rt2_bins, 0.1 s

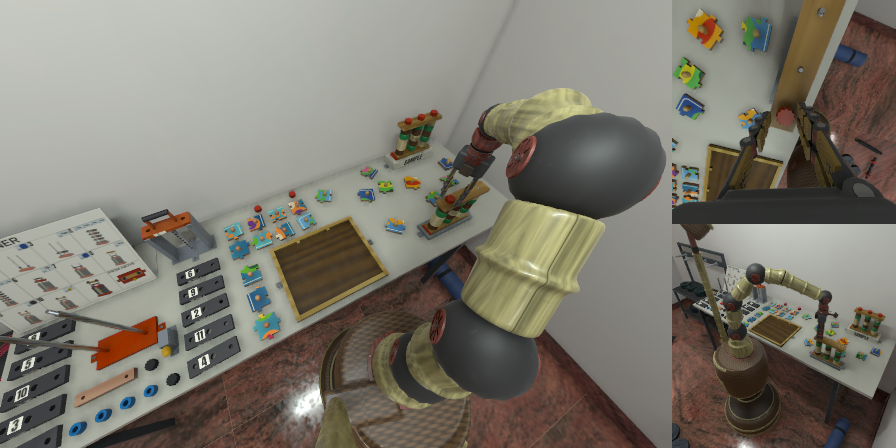R 500 -311 222, -1 0 -100, -78 -62 1, 42. Base. Head -9 56. Camera 46 177 823, 55 -9 -83, -16 -99 0

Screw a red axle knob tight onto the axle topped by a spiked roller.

0 128 128 128 128 128 129 208 128 128 128 128 128
